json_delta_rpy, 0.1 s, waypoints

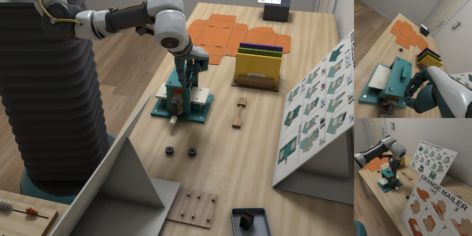R 533 -403 137, 1 0 -100, 52 85 0, 18, tips 16 27 124, 24 61 126, 6 59 126, -10 41 66, -21 39 60. Base. Camera 522 -1341 720, -2 79 -61, 100 1 -1

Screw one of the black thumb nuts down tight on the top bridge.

{"arm": {"position": {"x": -0.9, "y": -0.2, "z": -1.0}, "rotation": {"roll": 0.1, "pitch": 0.4, "yaw": 2.3}, "grip": 0.03, "thumb": {"thumb_x": -0.3, "thumb_y": 5.4, "thumb_z": -1.1}, "index": {"index_x": -0.4, "index_y": -3.5, "index_z": -0.4}, "middle": {"middle_x": 0.0, "middle_y": -1.0, "middle_z": -0.1}, "ring": {"ring_x": 0.0, "ring_y": -0.2, "ring_z": -0.9}, "little": {"little_x": 0.6, "little_y": 0.6, "little_z": -1.4}}, "base": {"forward": -0.3, "left": 0.9, "turn_left": 0.0}}
